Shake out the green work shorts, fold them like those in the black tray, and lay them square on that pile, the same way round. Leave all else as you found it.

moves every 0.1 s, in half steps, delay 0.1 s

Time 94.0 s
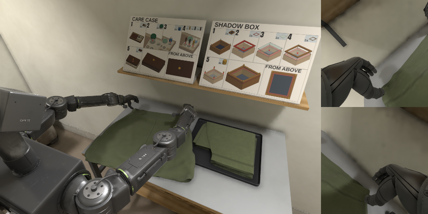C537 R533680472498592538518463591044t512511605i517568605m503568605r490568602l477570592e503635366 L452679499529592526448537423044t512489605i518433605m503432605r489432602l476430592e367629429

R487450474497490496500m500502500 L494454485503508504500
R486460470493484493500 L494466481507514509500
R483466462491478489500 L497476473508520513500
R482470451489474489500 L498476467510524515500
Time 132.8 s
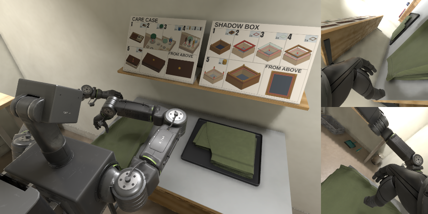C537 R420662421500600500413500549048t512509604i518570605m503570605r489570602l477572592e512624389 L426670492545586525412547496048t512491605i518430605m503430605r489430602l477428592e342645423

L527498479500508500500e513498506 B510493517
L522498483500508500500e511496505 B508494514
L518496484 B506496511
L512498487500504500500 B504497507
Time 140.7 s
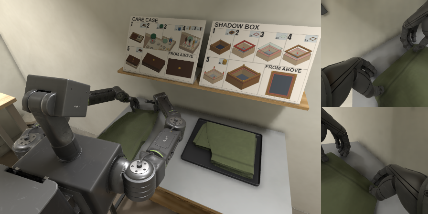C537 R486691491476597500514504599008t514533601i517552604m504555604r490555602l476555592e511641395 L453691500520597487459496409044t513490605i518432606m504436605r489435602l477434592e380632435

Rt499495502i501501501m500500501r500497501l500499500 Lt499497500i500505500m500502500r500503500l500503500
Rt499493502i501504501m500503501r500503501l500504500 Lt499491499i500505499r500503500
Rt499489502i500508501m500506501r500507500l500508500
Rt499489501i500508500r500509500l501508500 Lt499499500i500502500r500504500l500502500
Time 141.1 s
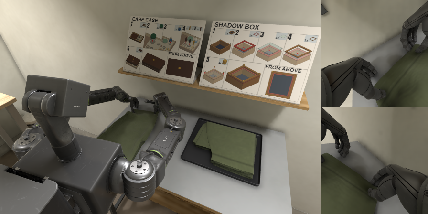C537 R486691490476597500514504599018t513526604i518556605m504556605r490553601l476557592e511641395 L452691500520597487459496409040t513489604i518438605m504438605r489436602l477436592e380632435

Rt499490501m500506501r500509501l501506499 Lt500489499i500509499m500505499r500509500l500507500
Rt500492500m500506501r500509501 Lt501472494i499517496m500510498l500507500
Rt500493500m499506501r500508501l500502500 Lt504457483i499524491m500514496r500507500l500506500
Rm499506501r500508501 Lt498502501i500492501m500496501r500495501l500495500
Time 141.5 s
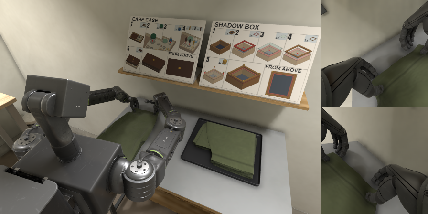C537 R486691490475597499515504599032t513517604i518561605m504560604r490560601l477563592e511641394 L452691500520597486459496409005t515467600i517453602m504447603r490445601l477443592e380633435

Rt500501500i500501500m500502501r499499501l500496500 Lt498511504i501493503m500497502r500498501l500498500
Rt501514498i500495499m500498500r499496501l500494500 Lt498507503i500497502m500499501r500504501l500504500
Rt502530491i500487497m500493498r500495501 Lt499500500i500504500m500502500r500505501l500508500
Rt505540481i499479494m500489497 Lt499500500i500503500m500502500
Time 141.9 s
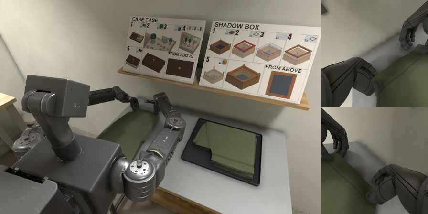C537 R486691491476597500515504599017t513528602i518556604m503559604r490560602l477559592e511641395 L452691500520597486459496409015t514473603i517448604m503444605r490447602l476445592e380633435

Rt504531483i499483494m500489497r500495500l500497500 Lt499501500r500503500l501504499
Rt498477507i500509503m500504502r499501500l500503500 Lt499502501i500499500
Rt498477509i501506503m500505503r499499500l500501500 Li500499500l500501500
Rr499499501 Lt499503501i500498500m500499500r499497501l500497500
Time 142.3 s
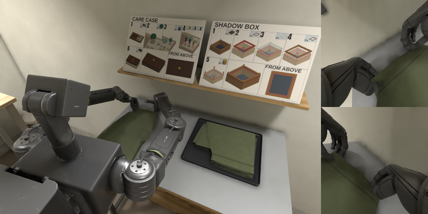C537 R486691491476597500514504599012t513531602i517555605m503556604r490557601l477559592e511641395 L452691500520597486459495409014t514473603i518448605m504445605r490450602l477449591e380633435

Rt499495503i500503501m500501501r500496501l500495500 Lm500499501
Rt501511498i500496499m500499500r500494501l500494500 Lt500492498i500505499m500502500r500500501l500501500
Rt502522492i499489496m500495498 Lt501481493i499512496m500506498l500502500
Rt503525489i500486496m500493498r500496500l500497500 Lt502473488i499516494m500508497
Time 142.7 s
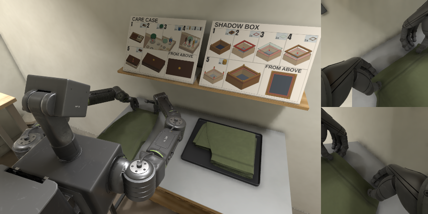C537 R486691491476597500514504599006t513535602i517552604m503554604r490553602l477554592e511641395 L452691500520597486459495409006t514467602i517451604m504447604r490450602l477448592e380633435

Rt503523488i500487495m500492497 Lt504469481i499518492m500510496r500501500l500502500
Rt504524483i499484493m501491497 Lt504472482i500518492m500509497r499502500
Rt505523484i499482492m501492497r500498501l500498500 Lt504473481i499521490m501509497r499503500l500503500
Rt505522484i500481491m501493498r500497501l500497500 Lt504475482i499523489m501508497r500503501l500503500
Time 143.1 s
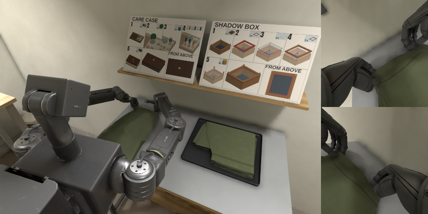C537 R486691491476597500514504599000t512546597i513550604m504547602r490550601l477552592e511641395 L452691500520597486459496409000t514458598i516450604m503452603r489453601l477450592e380633435

Ri503480491l500497500 Lt504476484m501508497r500502501l500503500
Rt505520485i503480491r499497500l500497500 Lt503478485i499522490r500502501
Rt505522483i500478490m500492497 Lt504475482i499525488m500510496l500502500
Rt505523482r500498501l500498500 Lt504474481r500501501l500502500
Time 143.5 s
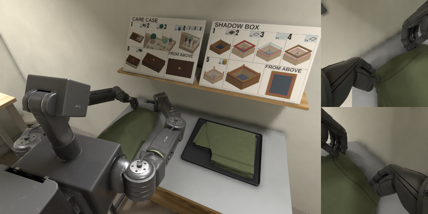C537 R486691491476597499514504599000t513547598i516550604m504546603r489546601l477548592e511641395 L452691500520597486459496409000t515457599i519450605m504454603r490457601l477453592e380633435

Ri500477489m500492496r500499501 Li497526487
Rt506524481m500492496l500498500 Lt504473481i497527487m501508497r500500501l500502500
Ri499477489r500500501 Lt504473480
Rr500500501 Li497528486r500500501
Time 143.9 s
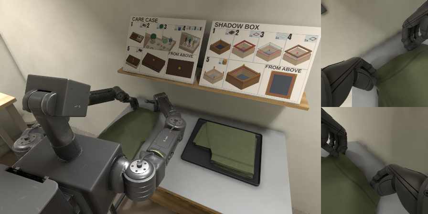C537 R486691491476597499514504599000t512550597i518546604m503545603r490544601l477546592e511641395 L452691500520597486459495409000t515457599i519450606m503457603r490458601l477456592e380633435

Rt506521483r500500501 Lt504472479m501508496r500501501l500502500
Rm501493497r500500501l500499500 Li497529485
Rm501493497
Rt506518485 Lt504471478
Ri498485492
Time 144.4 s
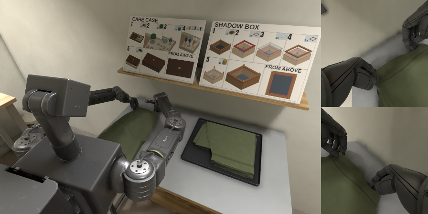C537 R486691491476597499514504599000t512555594i518540601m503544603r490542602l477545592e511641395 L452691500520597486459495409000t515457600i519449606m504457603r490461601l477458592e380633435

Rt506517486m501493496r499500501
Li497530485r499499501
Rm501492496
Lm500509495
Rl500499500 Lr500499501l500501500
Li497531484
Rt507515488i499487493 Lt504470477
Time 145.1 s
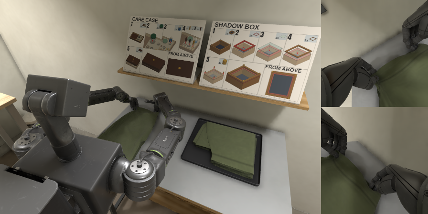C537 R486691491475597499514504599000t511556593i517539601m503541601r489542602l477544592e511641395 L452691500520597486459495409000t515457600i518449607m502460602r490461601l477459592e380633435

Lr500499501
Ri499487493
Rr500501501
R500500498500500500500t507515487i499486492r500500501 L500500498r499499501l500501500
Lm502507497
hold
Lr500499501
Ri499487493 Li497532483
R501498496t507514489i499488493m501495498
R502492500t505504498i499494498m501498500r500503500l500502500 L500496498
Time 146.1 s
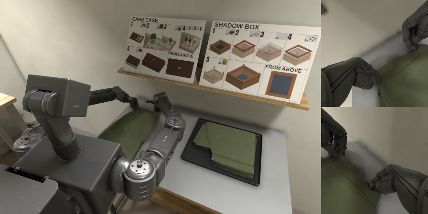C537 R486691491476597499514504599000t511557594i517538601m502541602r490541602l477544592e511641395 L452691500520597486459495409000t515457600i518449607m502460603r490462601l477460592e380633435

R502486502t502484507i500505502m501504502r500504500l500505500 L501494496i497532484
R503480504t502472510i501512504m500510503r500508500l500507500 L501490496
R503480504t502475510i501508503m500507503l500505500 L501488496t504473480i497530486m502505497
R504482502t501471510i500512503m499512503r500509500l500506500 L501486496502500498500t502478486i497526488m502503498
